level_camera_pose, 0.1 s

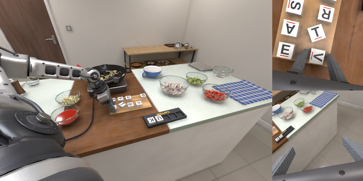R 366 83 -105, 27 57 78, 94 4 -35, 110. L -126 398 452, 33 94 8, 24 0 -97, 44. Base. Head 43 33. Camera 430, 0 54 84, 100 0 0
R591521224527557578594504465110 L469599363533594508524500403044 B500500500 E500500

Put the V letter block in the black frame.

L469599363533594508524500403024
